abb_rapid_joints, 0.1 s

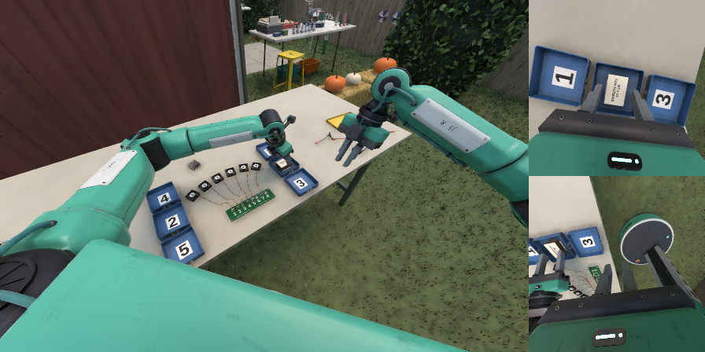R joints 82 33 -70 96 -78 102 -73, 561 -112 199, -22 19 -96, -67 -75 0, 19. L joints 72 30 -78 92 -113 73 21, 677 78 54, 28 -23 -93, -64 -77 -1, 54. Torso joints 579. Camera 132 20 567, 63 17 -76, 25 -97 0
T_ROB_R: MoveAbsJ [81.8,33.3,-69.5,96.4,-78.4,102.1,-73.0], vmax, fine, tool0;
T_ROB_R: g_MoveTo 18.5;
T_ROB_L: MoveAbsJ [72.3,30.3,-78.1,91.9,-113.0,73.0,20.6], vmax, fine, tool0;
T_ROB_L: g_MoveTo 53.6;
Set_torso [579.2];

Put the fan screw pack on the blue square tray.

T_ROB_L: MoveAbsJ [75.3,31.8,-76.0,94.9,-110.0,76.5,21.3], vmax, fine, tool0;
T_ROB_L: g_MoveTo 72.6;
